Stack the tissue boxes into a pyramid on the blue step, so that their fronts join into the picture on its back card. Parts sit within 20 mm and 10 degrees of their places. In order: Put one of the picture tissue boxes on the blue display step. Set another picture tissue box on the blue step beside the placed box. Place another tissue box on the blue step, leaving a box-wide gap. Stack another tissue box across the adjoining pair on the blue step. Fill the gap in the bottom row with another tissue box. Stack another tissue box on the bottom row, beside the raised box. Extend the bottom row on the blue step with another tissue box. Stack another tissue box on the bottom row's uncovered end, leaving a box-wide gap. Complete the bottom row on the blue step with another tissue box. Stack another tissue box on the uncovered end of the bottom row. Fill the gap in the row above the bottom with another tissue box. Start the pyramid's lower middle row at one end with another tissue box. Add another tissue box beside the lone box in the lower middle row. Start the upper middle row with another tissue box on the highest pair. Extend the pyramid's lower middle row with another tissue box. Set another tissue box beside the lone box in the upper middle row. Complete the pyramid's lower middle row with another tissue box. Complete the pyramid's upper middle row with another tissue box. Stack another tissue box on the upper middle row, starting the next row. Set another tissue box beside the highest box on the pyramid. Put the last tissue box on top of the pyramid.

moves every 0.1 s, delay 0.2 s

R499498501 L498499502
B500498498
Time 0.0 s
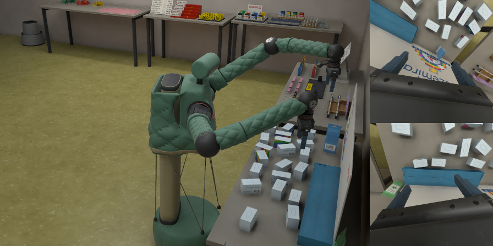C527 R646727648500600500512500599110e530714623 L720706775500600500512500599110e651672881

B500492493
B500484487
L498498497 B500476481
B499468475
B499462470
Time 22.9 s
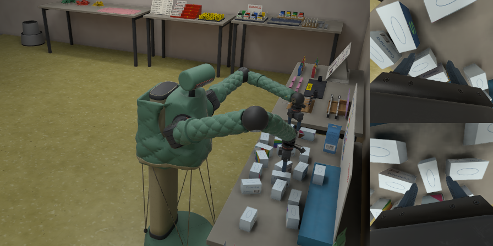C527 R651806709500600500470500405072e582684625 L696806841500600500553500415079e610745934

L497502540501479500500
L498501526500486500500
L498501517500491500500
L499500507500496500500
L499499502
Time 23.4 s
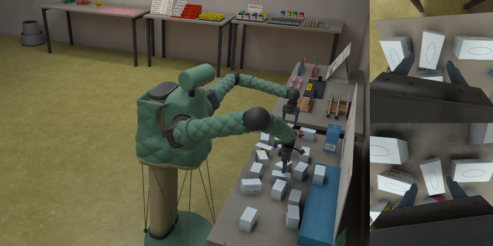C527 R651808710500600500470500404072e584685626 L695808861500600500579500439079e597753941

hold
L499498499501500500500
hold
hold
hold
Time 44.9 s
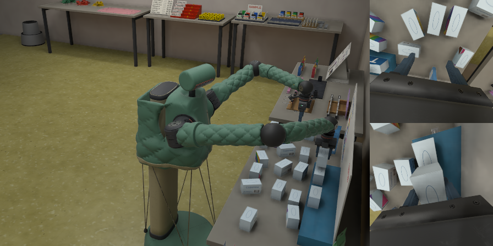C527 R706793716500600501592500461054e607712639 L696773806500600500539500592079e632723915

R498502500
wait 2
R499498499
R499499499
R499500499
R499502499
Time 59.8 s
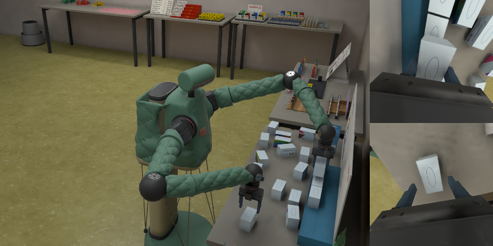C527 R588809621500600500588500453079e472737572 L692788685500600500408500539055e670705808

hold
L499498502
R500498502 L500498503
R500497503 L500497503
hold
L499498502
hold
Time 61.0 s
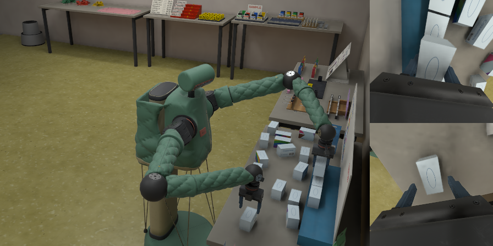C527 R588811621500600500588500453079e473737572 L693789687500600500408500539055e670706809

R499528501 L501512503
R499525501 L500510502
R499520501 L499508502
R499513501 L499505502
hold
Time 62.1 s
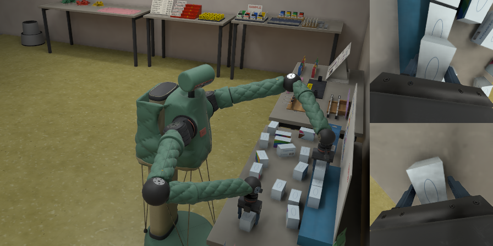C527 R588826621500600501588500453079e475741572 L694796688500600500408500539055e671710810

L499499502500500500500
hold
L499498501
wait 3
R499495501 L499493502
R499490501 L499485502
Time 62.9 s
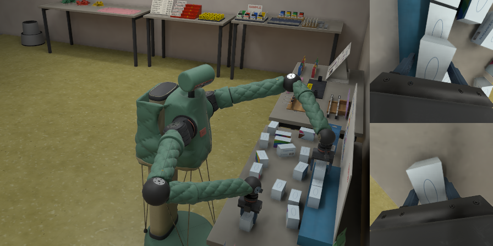C527 R588826621500600501588500453054e475741572 L694796688500600500408500539080e671710810

R499481502 L500474502e497491495
R500474502 L500466505500499500500
R503468501 L501462513500497500500
R508465502 L503463522500495500500
R518467502e524483499 L507470535500492500500
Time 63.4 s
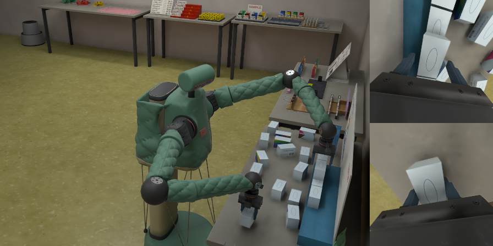C527 R588816621500600501588500453054e473740572 L694783690500600500407500537080e669703814

R528472502499499500500 L509479546500488500500
R541478502499498500500 L511491556500485500500e496497541
R551485503500498500500 L511500561500484500500e495500545
R558489502500498500500 L512506564500484500500e494504547
R563491502500497500500 L512509565500483500500e493508548
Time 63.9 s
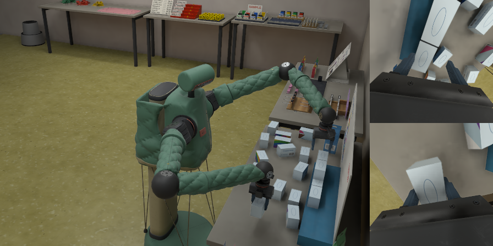C527 R605804622500600500589500455054e491730571 L699774714501600500401501516080e666698836

R564492502500497499500 L511512565500483500500e492511547
R563493503500497499500 L511513563500483500500e491512544
R560495502 L511515564500483500500e490514543
R557497502500498499500 L511515563500484500500e489515541
R552501502 L511515564501484501500e487516541
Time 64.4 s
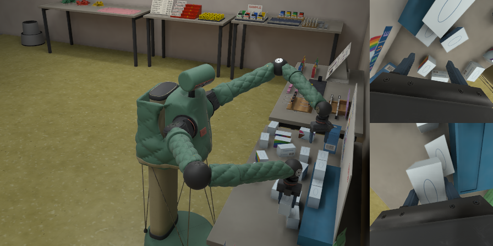C527 R639801622500600501591501459054e523722576 L706782748501600499401501485080e660702865

R545504502 L511515563501484500500e486517539
R537506501 L511515563500483500500e485519538
R527505500 L510514561500483500500e486527537
R517504499 L511515563500483500500e485534538
R509502500 L511515562500484500500e484529534
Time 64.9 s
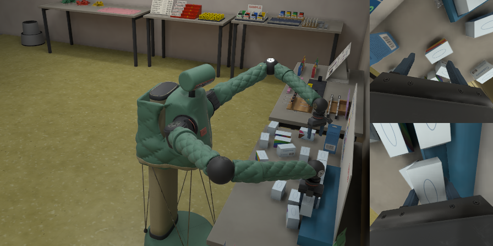C527 R662804623500600501592501460054e544722582 L713790781500600500411500455080e650712890

R504501500 L511515564501483500500e482523531
L510514562501483500500
L511515560501484500500e483529526
L511515562500483500500e482526524
L511515560500484500500
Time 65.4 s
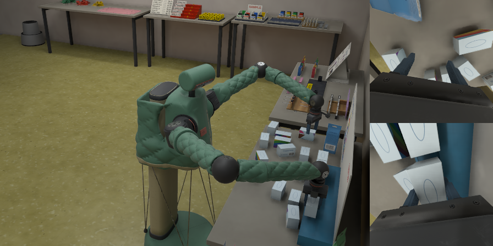C527 R665804623500600501592500460054e546722583 L720799815500600500428500430080e637727911

L510513558501484499500
L508511549501486499500
L506509541501489500500
L505505528500493500500
L503503518500495500500
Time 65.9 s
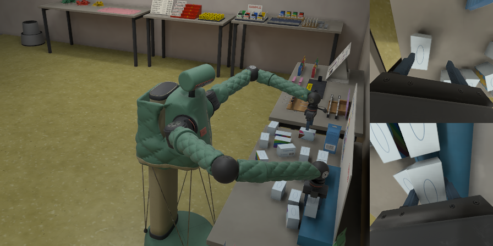C527 R665804623500600501592500460054e546722583 L726807843500600500449500414080e627737922

L501500509
hold
hold
hold
hold
hold
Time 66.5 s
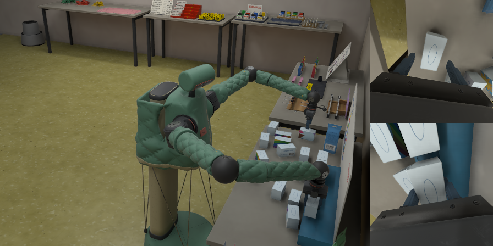C527 R665804623500600501592500460054e546722583 L727808848500600500453500412080e625738924

R498499499 L498498498
R498499498 L498498497
hold
hold
hold
R501501503500499500500 L499505499
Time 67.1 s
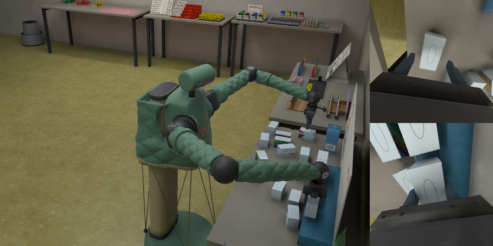C527 R665805622500600501592500460054e546722583 L727808847500600500453500412080e625738923

R504505507 L499513499e510497492
R504509506 L499521499e510498492
R502511503 L499525499e510500492
R500512501 L498527499
R499510501 L498523499
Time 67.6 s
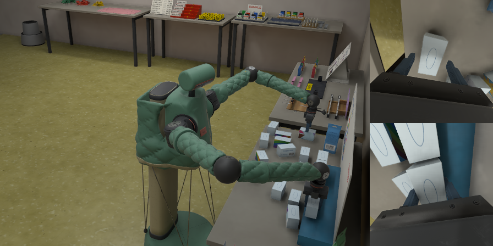C527 R667808624500600501592500461054e549724584 L727817847500600500453500412080e627738922

R498507500 L498518500e508507494
R498504500 L498511500e507507495
R499502499 L498505500e508505494
hold
L499498500
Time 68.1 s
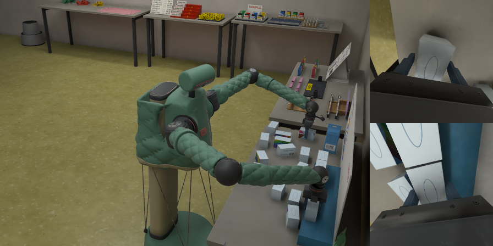C527 R667812625500600501592500461054e550725584 L726826847500600500453500412080e627741922

hold
R498499500500500500525 L499498499500500500473
hold
hold
R499499499
hold
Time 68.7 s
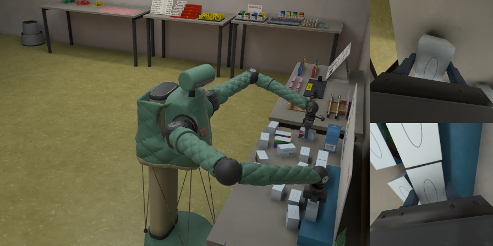C527 R667813625500600501592500461073e550726584 L727826847500600500453500412055e628741922

hold
hold
R499494500 L499493500
R499487500 L499488500
R498477500 L498481500
R496470499e502489503 L498474499
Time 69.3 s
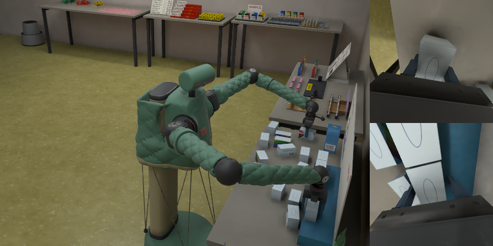C527 R667810625500600501592500461079e550725584 L727825847500600500453500412054e627741922

R491463498e496486501 L498467496500501499500
R484460495e488486498 L496464492500502499500
R474462492 L492467483501504500500
R466464490 L488470472501506500500
R457472488 L483478460500508500500
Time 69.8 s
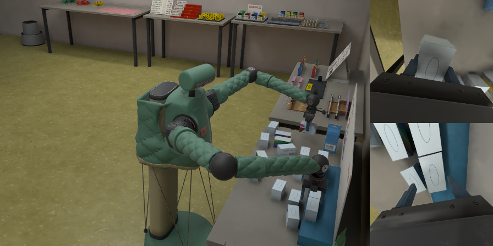C527 R661792623500600501592500461079e541717582 L725809843501600500450500413054e626739923

R449477486 L480484451500510500500e520489482
R445480485 L478489446500511501500e524485477
R444480485e453501490 L476490440500513501500
R445482486499500501500 L475492439500513500500
R450483488 L475491440499513500500
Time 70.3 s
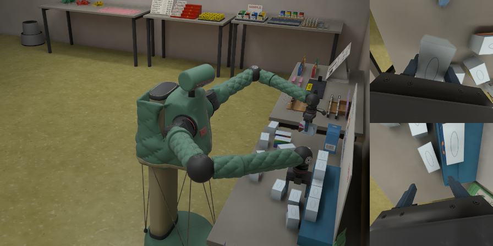C527 R632779616501600501592500461079e514717575 L713801815500600501433501426054e634733915

R456486489 L475493440499513500500
R465488491 L475492440500513500500e530487463
R476492494 L475492439500513500500e531483458
R484495496 L476492439500513500500
R492496498 L475492439499513500500
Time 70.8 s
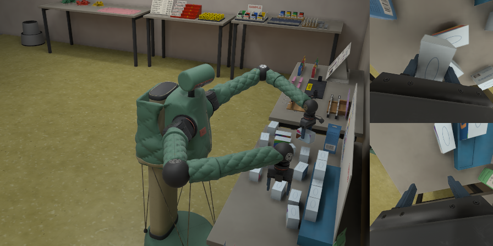C527 R614773611500600500592500461079e494721573 L702798786501600501419501442054e647726899

L475492441499512501500e528489453
L476492442500512501500e527487450
L475492441500513500500e526488447
L474492439499513500500e525491444
L475491440499513500500e522490443
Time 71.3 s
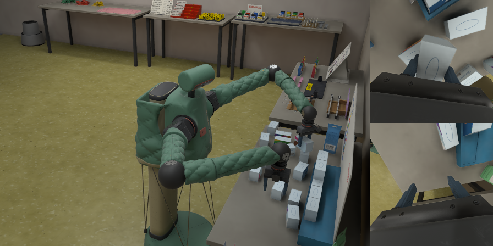C527 R613773611500600500592500461079e492722573 L689795754500600501407500462054e660719875

L476492441500513500500
L476491441500513500500
L476492441499513500500e515495439
L475492442499513500500
L475492441499513500500
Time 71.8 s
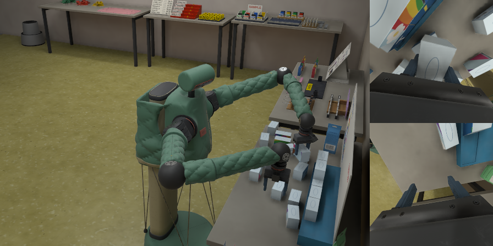C527 R613773610500600500592500461079e492722573 L676791721500600501401500485054e669713846

R499498502 L475492441499513500500
L476492441499513500500e505500436
L476492442500513500500e501498435
L475492441500513500500e499502433
L476492441499512500500e496504434
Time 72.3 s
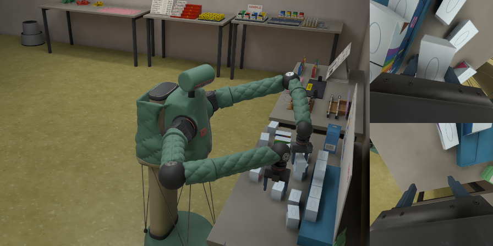C527 R613773611500600500592500461079e492722573 L663788689500600500400500509054e672710814

L478493442499512500500
L481493442499513499500
L488495446499511499500
L497496451499509500500
L508498460500507500500
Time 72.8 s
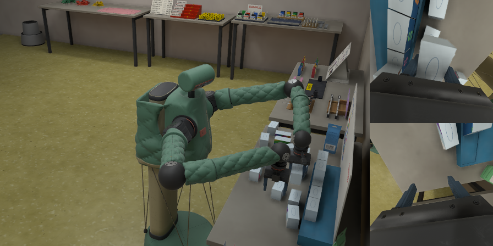C527 R612773610500600500592500461079e492722573 L652785655500600500406500533054e668712783

L518501468500505500500
L527502476499503500500
L532503483e495515477
L531503488e495512480
L525502491
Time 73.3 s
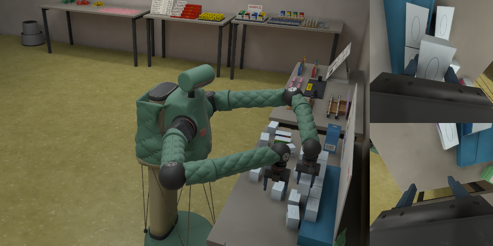C527 R613773611500600500592500461079e492721573 L664787640499600500408499539054e664717767

L518501495
L511500497
L505499499
hold
L500498502500500499500
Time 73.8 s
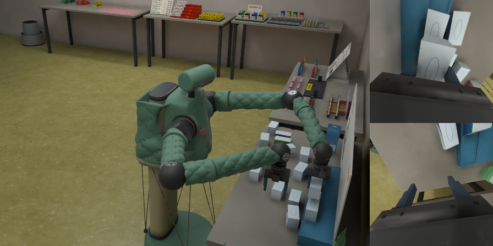C527 R612773611500600500592500461079e492721573 L671788637500600500408500539054e663719764

hold
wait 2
R500498502 L499499502
R500498503 L500499504
hold
hold
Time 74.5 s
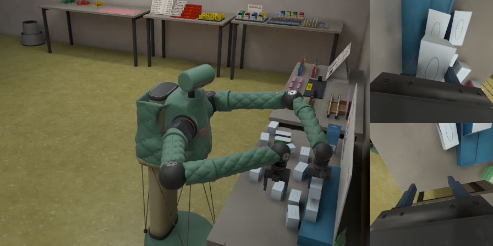C527 R613773611500600500592500461079e492721573 L671788637500600500408500539054e663719764

hold
L500502500
L501508499
L501513500
R500498502 L501514501
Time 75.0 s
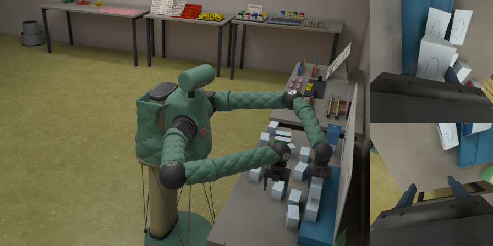C527 R613773611500600500592500461079e492721573 L672789637500600500408500539054e663720764

L500512502
L500508502
L499503502
L499499501
hold
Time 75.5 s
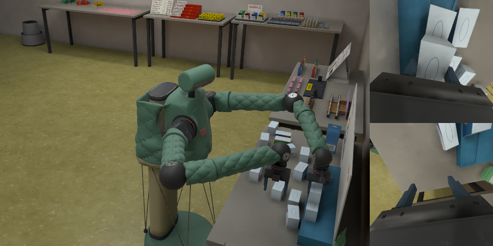C527 R613773611500600500592500461079e492721573 L672796637500600500408500539054e664723764

hold
L500499502500500500525
hold
hold
hold
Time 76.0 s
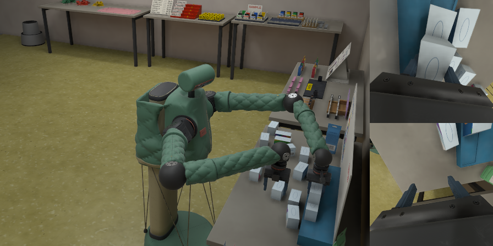C527 R613773611500600500592500461079e492721573 L672796637500600500408500539056e664724763

L499498501
hold
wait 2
R501500505 L499492502
R502502510 L499485502
R504505516 L500474502
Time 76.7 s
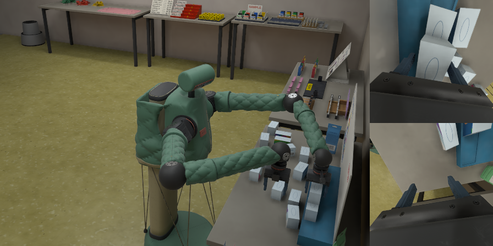C527 R613773611500600500592500461079e493721573 L672795637500600500408500539079e664723764

R506508522500501500500e519494502 L499466505
R509511528 L498462513499501500500
R511513532500501499500 L497465523499502500500
R513516537500501499500 L497472535500504500500
R513518541500501500500e537495505 L496481546501505501500e509491535
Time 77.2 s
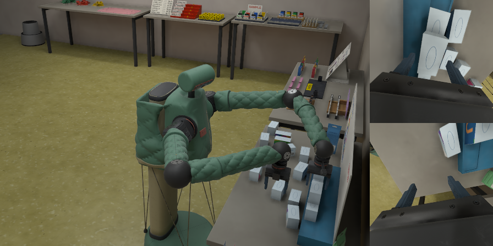C527 R617778621500600500592500460079e501719574 L672781640501600500408501540079e664715770

R515519544500502500500e541494507 L496492557500506501500e513495546
R515519545e544496508 L495499564500506500500
R515519545500501500500e543498508 L494503566500506500500
R515520544500502500500e545499510 L493503566500507501500
R515520544e547500512 L493504566501507501500
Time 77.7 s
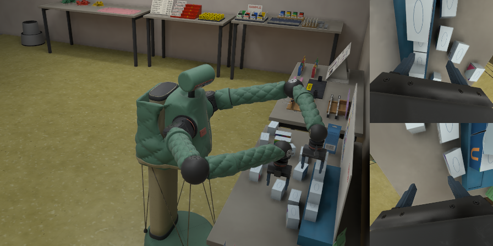C527 R625788643500600499591500458079e521715577 L670776667501600499413501549079e671710798

R515520544501501500500e547501514 L493504567501507500500
R514519543501501500500e547502516 L494504566500506500500
R514519542500502499500 L494505568500507501500
R513516539 L494504568501507501500
R511515534500501500500 L494505567501506500500e492511559
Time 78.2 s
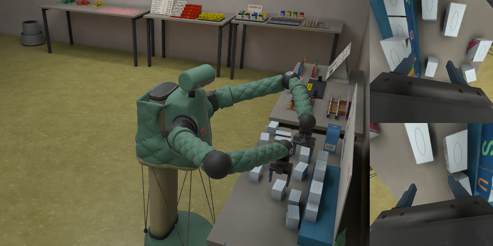C527 R633800666499600500589500455079e544714585 L667778702501600499419501559079e672712832

R509512528 L494504567501506500500e488510561
R507509523 L493504566501507501500e485512562
R505506517 L493503565500507501500e482515560
R503505511500501500500 L493504567500507500500e478517562
R501502506 L494504567501507500500e475519561
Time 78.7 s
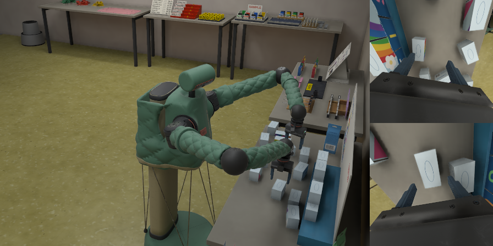C527 R639807681500600500589500454079e559716591 L665781737500600499427500569079e664717867

L494504566501507500500e471519559
L494504565501506500500e467520558
L493504565501506500500e463522557
L493503564501506501500e460523554
L494503565501507501500e456523551
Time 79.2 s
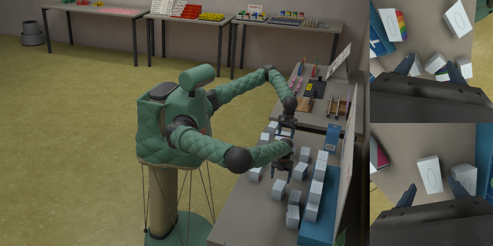C527 R640808684500600500588500453079e561716592 L662784772500600499436501577079e646727901

L494504566500507500500e450523550
L494504566500507500500
L493503565501506500500
L493503565501506500500
L494503565501507500500
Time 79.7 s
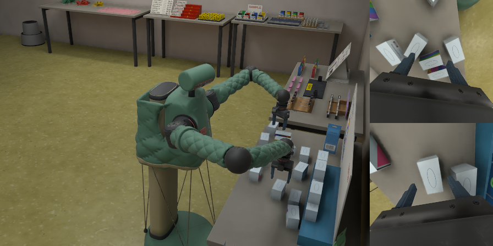C527 R639808684500600500588500453079e561716592 L660786807500600499446501584079e617741929

L494503564501507500500
L494504564501506500500
L494503561500506500500e446526519
L495502552500505500500e456523513
L496501541501504500500e467517509
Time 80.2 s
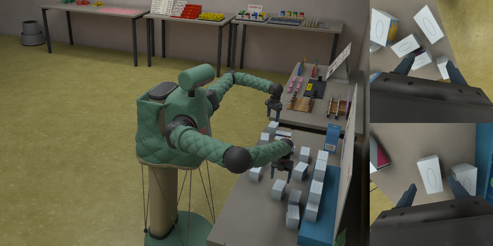C527 R639808683500600500588500453079e560716592 L657789842499600499457500590079e584756946

L497500528501503500500
L498500518501502500500
L498499509
hold
hold
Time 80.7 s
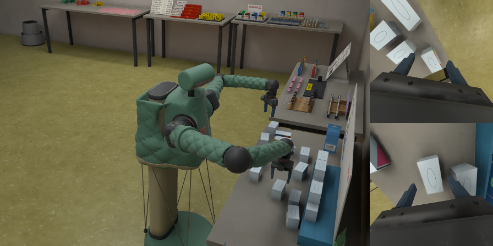C527 R640808683500600500588500453079e561716592 L656790859499600500463500593079e571762949

hold
L499499500
hold
R498499498 L499499498
R498499497
hold
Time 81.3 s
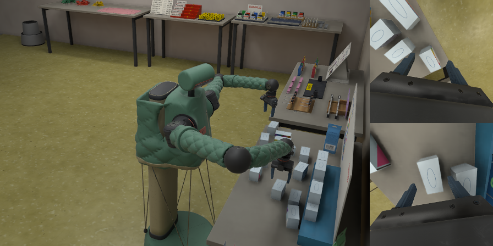C527 R640808683500600500588500453079e561716592 L656790859499600500462500593079e571762949

hold
hold
R498505499
R498513499501500499500
R499522498
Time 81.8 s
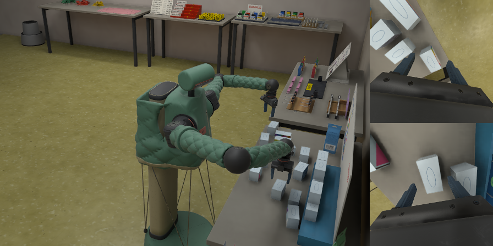C527 R639809683500600500588500453079e560717592 L656791859499600500462500593079e571762949

R499527498e510513503
R499528499
R499525500
R498519500
R499511500
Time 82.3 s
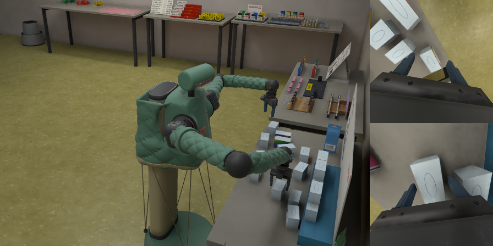C527 R639823682500600500588500453079e563723591 L656791859499600500462500593079e571762949

R499505499
hold
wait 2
R499498500500500500474
hold
hold
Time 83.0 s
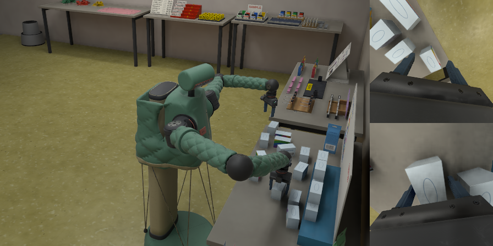C527 R639826682500600500588500453079e564725591 L656791859499600500462500593079e571762949

R498499499
hold
hold
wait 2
R499495500 L500499494
R499490500 L501500486500499500500
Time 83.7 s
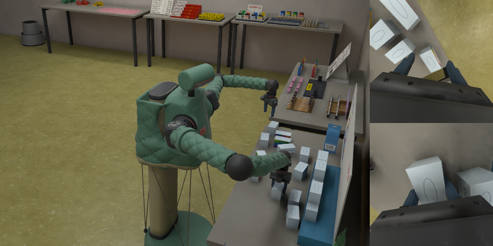C527 R639826682500600500588500453054e564725591 L656791859499600500462500593079e571762949

R499483499 L503502475500497500500
R499476499 L506503465500495499500
R498469497e495484501 L509504453500494499500
R497466493 L510506444500493500500
R493468484 L511507439500492500500
